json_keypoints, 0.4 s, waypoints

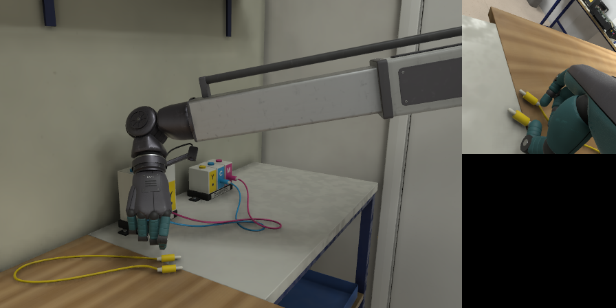R 515 553 32, 0 -1 -100, -90 44 0, 9, tips 18 28 104, 18 67 105, 6 36 86, -9 32 78, -18 32 70. Base. Camera -106 859 378, 78 -58 -24, -60 -80 0
{"arm": {"points": [515.4, 554.2, 151.9, 528.1, 547.1, 32.0, 502.5, 559.6, 31.9], "thumb": [18.0, 28.2, 104.3], "index": [17.5, 67.4, 105.4], "middle": [5.9, 36.1, 86.2], "ring": [-8.6, 31.6, 78.4], "little": [-18.0, 32.1, 70.0]}, "base": [0.0, 0.0, 0.000]}

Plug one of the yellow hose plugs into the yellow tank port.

{"arm": {"points": [515.4, 548.4, 113.0, 527.3, 541.9, -7.1, 501.9, 554.1, -7.0], "thumb": [18.0, 28.0, 104.4], "index": [17.5, 67.6, 105.1], "middle": [5.7, 36.3, 86.5], "ring": [-8.7, 31.4, 77.2], "little": [-17.7, 32.4, 70.3]}, "base": [-0.2, -0.1, 0.000]}
